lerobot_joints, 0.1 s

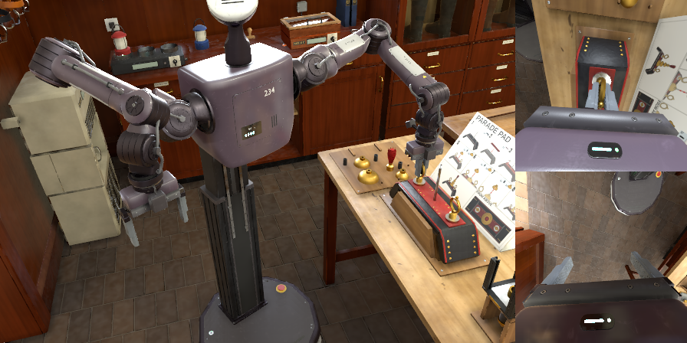R joints 28 136 -15 134 -73 41 122, 284 -394 408, 0 0 -100, 0 100 0, 110. L joints 34 99 -58 105 -65 1 77, 321 510 155, -1 0 -100, 37 93 0, 9. Torso joints 836. Base. Camera 1049 -622 1061, -69 45 -57, 59 81 -7
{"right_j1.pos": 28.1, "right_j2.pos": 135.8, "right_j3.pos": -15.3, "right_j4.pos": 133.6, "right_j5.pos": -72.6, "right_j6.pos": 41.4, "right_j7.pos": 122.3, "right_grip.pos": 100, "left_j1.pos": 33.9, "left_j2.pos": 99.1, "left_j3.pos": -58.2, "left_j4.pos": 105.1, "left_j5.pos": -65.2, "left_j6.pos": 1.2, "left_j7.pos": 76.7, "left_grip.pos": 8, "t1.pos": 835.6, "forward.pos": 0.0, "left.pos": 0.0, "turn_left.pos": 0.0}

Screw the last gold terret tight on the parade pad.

{"right_j1.pos": 28.1, "right_j2.pos": 135.8, "right_j3.pos": -15.2, "right_j4.pos": 133.6, "right_j5.pos": -72.6, "right_j6.pos": 41.4, "right_j7.pos": 122.3, "right_grip.pos": 100, "left_j1.pos": 33.5, "left_j2.pos": 99.1, "left_j3.pos": -57.8, "left_j4.pos": 105.0, "left_j5.pos": -65.3, "left_j6.pos": 1.3, "left_j7.pos": 71.2, "left_grip.pos": 0, "t1.pos": 835.7, "forward.pos": -0.1, "left.pos": 0.1, "turn_left.pos": 0.0}
